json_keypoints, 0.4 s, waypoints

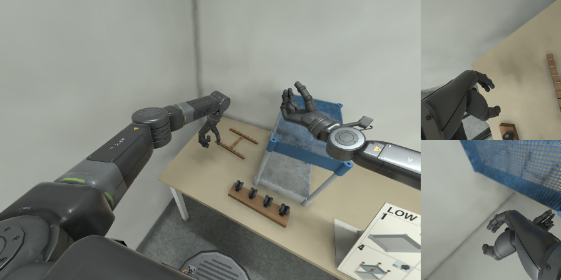R 605 -73 481, 55 57 61, 58 27 -77, 36, tips 15 22 124, 23 72 125, 6 72 125, -10 40 66, -22 39 60. L 564 190 169, -20 -42 -89, 17 -90 39, 44, tips 15 -17 125, 24 -76 126, 6 -76 125, -10 -40 66, -21 -39 59. Base. Head 19 45. Camera 75 30 719, 66 23 -71, 33 -94 0
{"right": {"points": [539.0, -141.8, 407.7, 588.7, -80.4, 502.3, 621.0, -65.6, 459.2], "thumb": [14.6, 21.6, 124.0], "index": [23.4, 72.5, 125.1], "middle": [6.2, 72.4, 124.9], "ring": [-10.1, 40.3, 65.9], "little": [-21.6, 38.6, 59.8]}, "left": {"points": [587.3, 240.4, 275.4, 569.5, 160.8, 181.7, 558.3, 218.9, 156.5], "thumb": [15.1, -17.0, 124.5], "index": [23.7, -76.4, 125.6], "middle": [6.3, -76.2, 125.2], "ring": [-9.8, -40.3, 65.8], "little": [-21.0, -38.6, 59.1]}, "base": [0.0, 0.0, 0.000], "head": [0.334, 0.781]}

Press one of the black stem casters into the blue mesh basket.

{"right": {"points": [539.0, -142.7, 407.6, 588.7, -81.5, 502.3, 620.9, -66.6, 459.4], "thumb": [14.6, 20.9, 123.9], "index": [23.5, 72.8, 125.0], "middle": [6.1, 72.6, 124.8], "ring": [-10.1, 41.3, 64.9], "little": [-21.4, 38.6, 59.8]}, "left": {"points": [587.2, 239.3, 275.8, 569.1, 160.1, 181.9, 558.6, 218.1, 156.8], "thumb": [15.1, -17.7, 124.5], "index": [23.6, -76.4, 125.7], "middle": [6.3, -75.8, 125.2], "ring": [-9.9, -40.3, 65.7], "little": [-21.0, -38.9, 58.8]}, "base": [-0.7, 43.8, -0.048]}
